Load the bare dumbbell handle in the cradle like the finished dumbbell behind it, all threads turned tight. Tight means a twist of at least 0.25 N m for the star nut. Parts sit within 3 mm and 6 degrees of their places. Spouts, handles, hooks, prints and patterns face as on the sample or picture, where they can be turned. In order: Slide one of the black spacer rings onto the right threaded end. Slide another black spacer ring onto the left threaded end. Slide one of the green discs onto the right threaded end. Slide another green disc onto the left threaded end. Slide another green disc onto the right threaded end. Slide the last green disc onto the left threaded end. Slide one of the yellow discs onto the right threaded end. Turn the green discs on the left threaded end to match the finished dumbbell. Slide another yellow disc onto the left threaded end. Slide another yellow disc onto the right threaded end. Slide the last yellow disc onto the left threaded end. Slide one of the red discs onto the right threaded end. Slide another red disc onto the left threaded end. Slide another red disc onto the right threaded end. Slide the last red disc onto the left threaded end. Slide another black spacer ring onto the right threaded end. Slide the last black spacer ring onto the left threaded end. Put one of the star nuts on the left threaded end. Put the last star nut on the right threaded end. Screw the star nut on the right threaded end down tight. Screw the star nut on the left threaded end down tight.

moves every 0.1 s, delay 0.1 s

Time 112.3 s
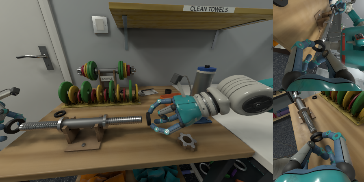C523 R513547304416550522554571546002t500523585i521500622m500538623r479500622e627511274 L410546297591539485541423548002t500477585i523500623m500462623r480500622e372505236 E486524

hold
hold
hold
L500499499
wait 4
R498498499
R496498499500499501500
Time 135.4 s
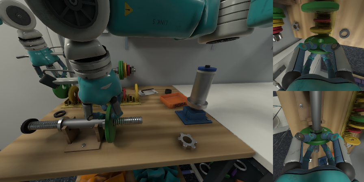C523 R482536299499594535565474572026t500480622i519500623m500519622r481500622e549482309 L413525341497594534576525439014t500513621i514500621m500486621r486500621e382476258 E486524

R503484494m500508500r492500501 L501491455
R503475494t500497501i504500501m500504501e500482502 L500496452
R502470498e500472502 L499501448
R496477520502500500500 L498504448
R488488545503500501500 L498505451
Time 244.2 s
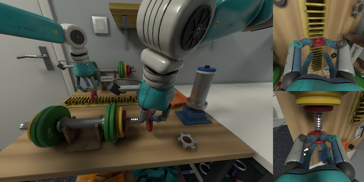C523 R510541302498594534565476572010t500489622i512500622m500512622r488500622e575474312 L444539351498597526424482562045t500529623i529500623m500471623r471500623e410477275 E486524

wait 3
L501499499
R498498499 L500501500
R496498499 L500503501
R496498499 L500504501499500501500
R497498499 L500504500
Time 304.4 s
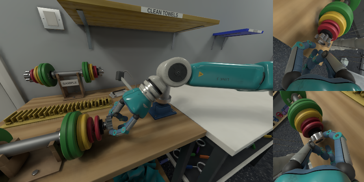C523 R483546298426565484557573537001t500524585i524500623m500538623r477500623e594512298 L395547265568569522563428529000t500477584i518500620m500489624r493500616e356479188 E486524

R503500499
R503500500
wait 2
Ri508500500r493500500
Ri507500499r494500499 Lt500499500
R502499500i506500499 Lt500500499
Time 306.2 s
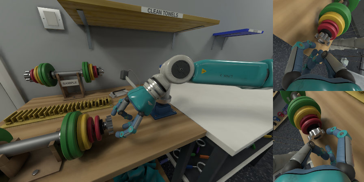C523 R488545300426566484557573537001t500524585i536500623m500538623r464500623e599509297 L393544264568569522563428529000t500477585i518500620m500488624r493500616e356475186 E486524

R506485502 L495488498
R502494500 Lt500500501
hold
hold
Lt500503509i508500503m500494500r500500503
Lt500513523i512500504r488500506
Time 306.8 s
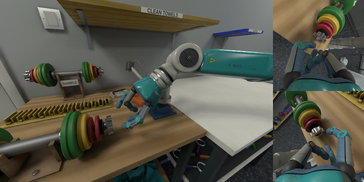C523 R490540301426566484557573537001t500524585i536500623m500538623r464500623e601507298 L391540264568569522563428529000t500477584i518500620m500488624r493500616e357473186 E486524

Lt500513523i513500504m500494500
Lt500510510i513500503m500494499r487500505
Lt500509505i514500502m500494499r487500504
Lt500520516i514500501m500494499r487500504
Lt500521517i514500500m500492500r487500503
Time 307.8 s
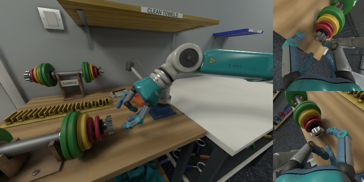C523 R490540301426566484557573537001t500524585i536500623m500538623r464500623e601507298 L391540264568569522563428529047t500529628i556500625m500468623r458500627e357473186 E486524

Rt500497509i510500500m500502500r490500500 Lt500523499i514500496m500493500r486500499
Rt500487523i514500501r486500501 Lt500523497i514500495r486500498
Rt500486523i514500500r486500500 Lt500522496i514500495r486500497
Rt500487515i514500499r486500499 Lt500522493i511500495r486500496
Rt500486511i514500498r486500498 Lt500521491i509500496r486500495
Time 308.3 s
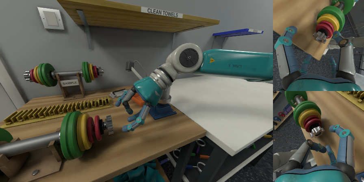C523 R490540301426566484557573537014t500512606i549500624m500539623r451500624e601507298 L391540264568569522563428529089t500563626i577500619m500461623r438500625e357473186 E486524

Rt500480515i514500498r486500498 Lt500521490i507500497r486500495
Rt500477516i514500497r486500497 Lt500519488r486500494
Rt500475513i514500496r486500496 Lt500514491i504500498r487500494
Rt500473509i513500496r487500496 Lt500511491i504500498r489500494
Rt500473506i510500497r490500497 Lt500508493i504500498r492500495
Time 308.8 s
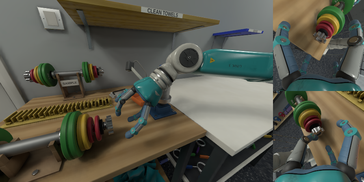C523 R490540301426566484557573537043t500483626i569500620m500539623r431500620e601507298 L391540264568569522563428529118t500592611i585500615m500460623r418500617e357473186 E486524

Rt500475502i507500498r493500498 Li504500498r494500496
Rt500477499i506500498r495500499 Li504500498r495500498
Rt500477497i505500498r495500499 Li504500498
R499499499t500477496i505500499r495500499 L501499500r497500498
R494501499499500502500t500478494i504500499r495500498 L505502503505500499500
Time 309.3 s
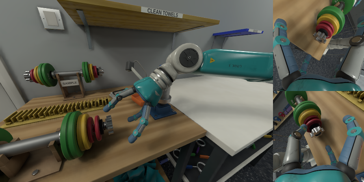C523 R490540301426566484557573537081t500445629i579500617m500539623r421500617e600507298 L391540264568570522563428529124t500598606i592500612m500460623r409500613e357473186 E486524

R489504499498500505500t500478492i504500499r495500498 L510505507510500497500
R482508499497500507500t500479490i505500498r495500498 L517509512516501496500
R477509498496499507500t500480488i505500498r496500498 L522511516519501496500
R479505496498499505500t500481486i505500498r496500498 L521507513514501497500r499500500
R484501495t500483486i505500498r496500498 L517502508506500498500
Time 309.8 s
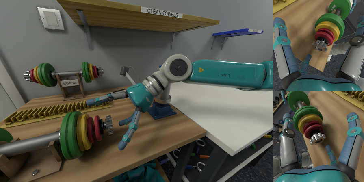C523 R481544300421557480549580534114t500412615i587500615m500539623r414500615e594514297 L399544270573558537559420510124t500598606i593500611m500460623r408500611e357485184 E486524

R489498494i505500497 L514498505
R491498495r496500498 L512498503501500500500
R494498496r497500498 L507498501
Rt500501500 L502498500500500500500
Rm500499500
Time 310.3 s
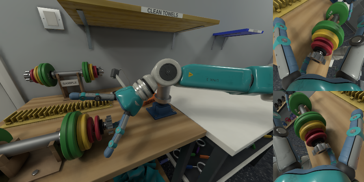C523 R476544298420557480549581534126t500399603i592500612m500540623r408500612e590515297 L405544273573556539559419507124t500598606i593500611m500460623r407500611e357486186 E486524

R501499499499500500500t500502502m500498500
Rt500502501m500497500
hold
R500498498t500501500m500497499 L501497499
R499497492m500497499 L503490502
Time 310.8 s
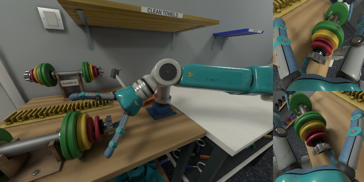C523 R476544298420556480548581533124t500402606i592500611m500540623r408500611e590515297 L405544273573556539559419507124t500598606i593500611m500460623r407500611e357486186 E486524

R498495484 L504482505
R502494477m500495499 L501478504
R506491474m500490499 L499478499m500507500
R507485479m500487499 L500483489m500512499
R506481489m500487498 L502490480m500513498
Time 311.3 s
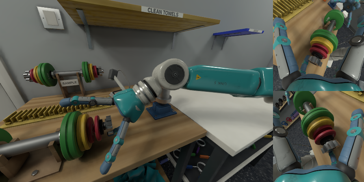C523 R477542290420556479548581533126t500402606i592500611m500544623r408500611e592516296 L405536274573556539559419507126t500598606i593500611m500456623r407500611e357482186 E486524

R504481501m500488498e503488506 L505500475m500513498
R502484510m500496500e501486508 L508507475m500507499
R497490519m500505501 L508514480m500496501
R493495523m500508502 L507520487m500487502e500506497
R491504522m500511502e494498504 L505520498m500487503e500515503
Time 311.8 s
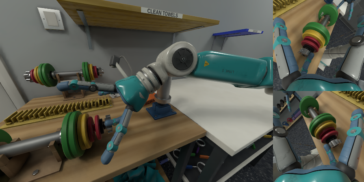C523 R477534293420556480548581533116t500402606i592500611m500531622r408500611e591510300 L408538264573556539559419507111t500598606i593500611m500473621r407500611e358475180 E486524

R491514519m500513502e491504500 L503516510m500487502
R492519509 L500508519m500487502
R494522497m500514502 L497501524m500486501
R498517485m500514501 L495492523m500487500
R502511476m500513500 L494484519m500495499
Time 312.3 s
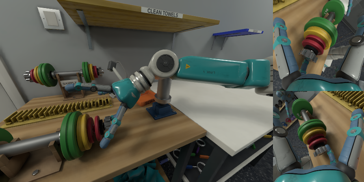C523 R474541299420557480549581534124t500402606i592500611m500540624r408500611e588513299 L409543271573556538558419507126t500598606i593500611m500453624r407500611e357484186 E486524

R505502472m500508499 L495480510m500505499
R508494473m500498499 L496479501
R508487479m500492499 L499484491
R507482488m500492500 L502490481
R504481500m500494500 L506498474
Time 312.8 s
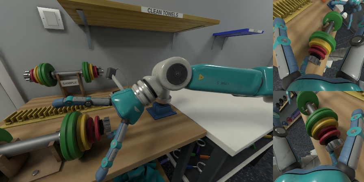C523 R476539287420556480548581533126t500402606i592500611m500549623r408500611e592515297 L407534273573556539559419506126t500598606i593500611m500453623r407500611e357478184 E486524

R501484511 L509506472
R496490519m500499500 L512517472
R493496522 L509523483
R490505526 L505523498
R489516522m500504500 L502518510
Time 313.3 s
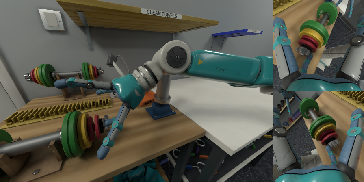C523 R475534295420556480549581533121t500402606i592500611m500536621r408500611e589511301 L410540264573557539559420507120t500598606i593500611m500464622r407500611e357478181 E486524

R491521509 L500509518
R493522495 L498501522
R497517483m500510502 L497496519
R502510475 L497493513
R504504474 L498493506
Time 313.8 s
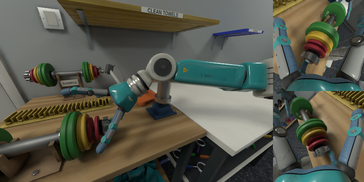C523 R472542296420557480549580534126t500402606i592500611m500545622r408500611e587515298 L410543273573556539558419507126t500598606i593500611m500454623r407500611e357485186 E486524

R505498481 L500496500
R503496489
hold
hold
hold
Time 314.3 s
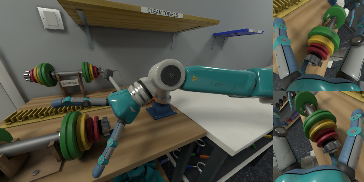C523 R474543290420556480548581533126t500402606i592500611m500548623r408500611e589516297 L409542274573556539558419507126t500598606i593500611m500453623r407500611e357485187 E486524

R502496495 L500494502
R504493491 L499490505
R506488490 L497484504
R506484492 L497480500
R504483501m500496499 L499483490
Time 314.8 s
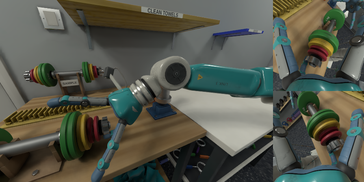C523 R475539287420556479548581533126t500402606i592500611m500546623r408500611e591515297 L408538276573556539558419507126t500598606i593500611m500451623r407500611e357482188 E486524

R501485510m500496499 L502490481
R498489518m500496499 L505499475
R494494522 L509507472e502482488
R493504522 L511517473e501496491
R492513520e496501501 L508523485e501511495
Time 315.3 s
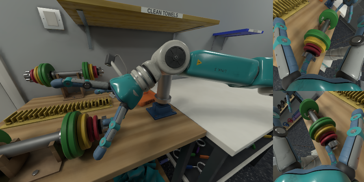C523 R474534294420556480548581533121t500402606i592500611m500536621r408500611e588511300 L410535267573557539560420505117t500598606i593500611m500468621r407500611e357474182 E486524

R491519513e492505500 L505523500
R491521501 L503517510
R495518487 L501508512
R500513478 L500501511
R504506473499500500500 L500499506m500498500
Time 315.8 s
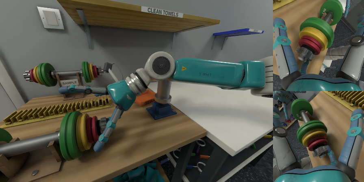C523 R471541297420557481549580534126t500402606i592500611m500542622r408500611e586514299 L412544268573556539559419507126t500598606i593500611m500458623r407500611e357483184 E486524

R507499472
R506493478 L501498499
R504490486 Lm500502500
R502493493 Lm500503499
hold
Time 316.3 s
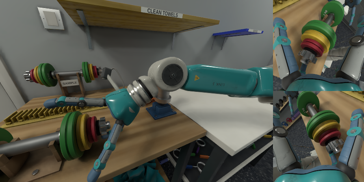C523 R473540287420556480548581533126t500402606i592500611m500546622r408500611e588516297 L412544269573556539559419507126t500598606i593500611m500456623r407500611e357483185 E486524

R501499499 Lm500503499
Rm500496499 Lm500503499
Rm500496499
R501498499m500496499 L500498501
R501496498m500496499 L499498503
R501495498 L499498505
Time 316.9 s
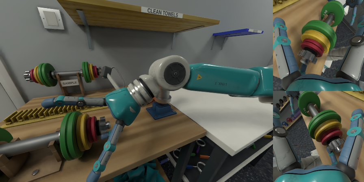C523 R474540286420556480549581533126t500402606i592500611m500544621r408500611e589516297 L412544270573556539558419507126t500598606i593500611m500456622r407500611e357484186 E486524

R501495498m500496499 L498497506
R502495499 L498497506
R502494500m500496499 L498496506
R501494500 L498495506
R501495501m500496499 L498495505
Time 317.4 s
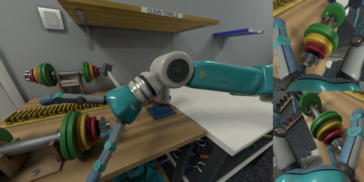C523 R474538286420556480549581533126t500402606i592500611m500542621r408500611e589515298 L412543273573556539558419507126t500598606i593500611m500454622r407500611e357485187 E486524

R502495502 L498495504
R502495502 L498494503
R501495502 L498494503
R501496503 L498493503
R501496504 L499493502
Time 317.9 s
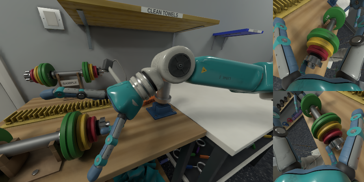C523 R475536287420556480549581533123t500402606i592500611m500538620r408500611e590514298 L411541275573556539558419507126t500598606i593500611m500453622r407500611e357485189 E486524

R500497504 L499493501
R500497505 L499493500
R500497506m500501500 L500493500
R500498506 L499493500
R500499506 L499493500
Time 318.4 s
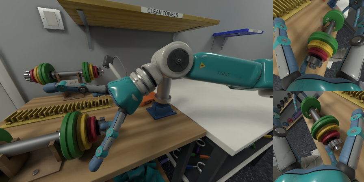C523 R475534289420556480549581533119t500402606i592500611m500535619r408500611e589512299 L410539276573556539558419507126t500598606i593500611m500453622r407500611e357484189 E486524

R500499507 L499493499
R499499507 L499494498
R499500506 L499495498
R499500504 L499496498
R500500503
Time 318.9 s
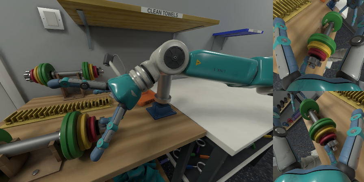C523 R474534292420556480549581533117t500402606i592500611m500533618r408500611e589512300 L410536276573556539558419507126t500598606i593500611m500453622r407500611e357482189 E486524

hold
hold
hold
R501496501 L494499499
R502493501 L488500498
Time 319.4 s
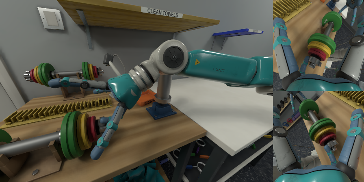C523 R474534292420556480549581533118t500402606i592500611m500533619r408500611e589511300 L409536276573556539558419507126t500598606i593500611m500454622r407500611e357482188 E486524

R508494503 L483504493498500500500
R515498504 L480509488497500500500
R518507506 L480516483496500499500
R517517508 L482522480494500498500
R516522508 L490519485495500498500
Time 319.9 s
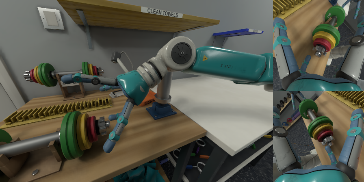C523 R481535295420556480549581533122t500402606i592500611m500537619r408500611e596511298 L399542270574557536557419511126t500598606i593500611m500459622r407500611e357482184 E486524

R515522507 L498511493497500499500
R512517506 L502504498
R507511504
R503505502
hold
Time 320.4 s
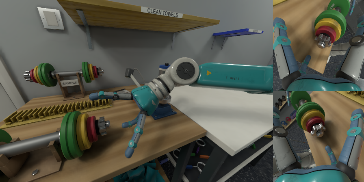C523 R487544298420556480549581533122t500402606i592500611m500537619r408500611e600513294 L398547267575557534556418514126t500598606i593500611m500459622r407500611e357484184 E486524

hold
R500498499
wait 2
Ri494500504r506500504
Ri487500508r511500508
Ri487500508r513500508
Ri487500507r513500507 L500499499
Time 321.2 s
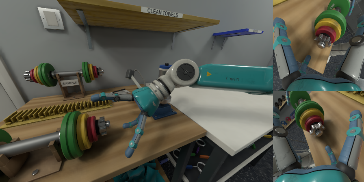C523 R487544298420556480549581533122t500402606i585500616m500537619r414500616e600513294 L398547267575557534556419514126t500598606i593500611m500459622r407500611e357484184 E486524

Ri486500506r513500507
Ri486500506r514500506
Ri486500505r514500505
Ri486500504r514500504
Ri488500503r511500503
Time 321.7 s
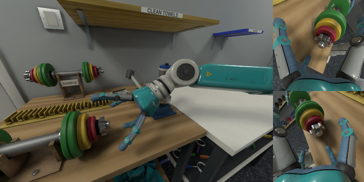C523 R487544298420556480549581533122t500402606i566500625m500537619r433500625e600513294 L398547267575557534556419514126t500598606i593500611m500459622r407500611e357484184 E486524

Ri490500502r510500502
Ri493500501r507500501
Ri495500500r505500500
R500499499501500500500i496500500r504500500 L501499500
R500499499505500502500i496500500r504500500 L506499501500500499500
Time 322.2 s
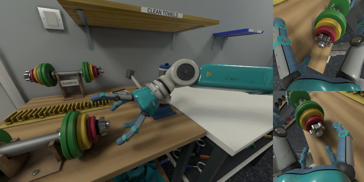C523 R487544298420557480549581533122t500402606i553500627m500537619r445500627e600513294 L398547267575557534556419514126t500598606i593500611m500459622r407500611e357484184 E486524

R500500499510500504500i496500499r504500499 L512498503499500499500
R501502499518500507500r504500499 L514498504
R501504499524500509500i497500499r504500499 L513499504
R501504499528500511500i496500499r504500499 L508499502
R500503498528500511500i496500499r505500499
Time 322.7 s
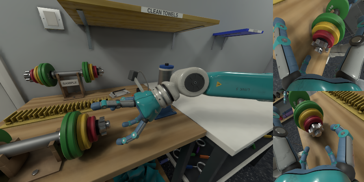C523 R487546298414550497539572558122t500402606i548500626m500537619r451500626e605519288 L404547269575557533555418515126t500598606i593500611m500459622r407500611e357486186 E486524

R498502497521501508500i496500499r505500499
R495501497513501505500i496500499r505500499
R496500499506500502500i496500499r504500499
Ri496500499r504500499
R500499500i497500499r503500499
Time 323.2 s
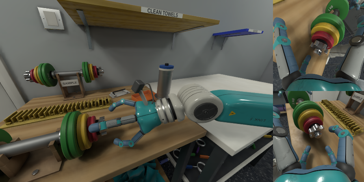C523 R485547298409540510532557576122t500402606i542500624m500537619r458500624e605526281 L404547269575557533555418515126t500598606i593500611m500459622r407500611e357486186 E486524

R500499499i498500499r502500499
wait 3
Li490500507r510500507
Li487500508r513500508
Li487500508r513500508
Li487500507r513500507
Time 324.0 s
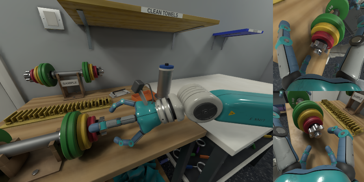C523 R485547298409540509533557576122t500402606i540500623m500537619r460500623e605526281 L404547269575557533555418515126t500598606i582500618m500459622r418500618e357486186 E486524

Li486500506r514500506
Li486500506r514500506
Li486500505r514500505
Li486500504r514500504
Li486500503r514500503
